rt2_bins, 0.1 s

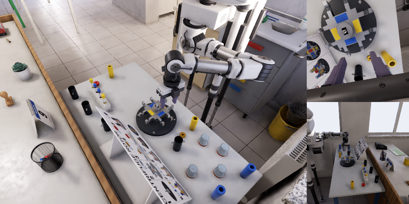R 576 124 171, 0 -1 -100, -96 29 0, 53. Base. Camera 1035 432 774, -51 -44 -74, -68 74 2

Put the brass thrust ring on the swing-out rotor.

0 128 133 128 129 128 113 131 128 128 128
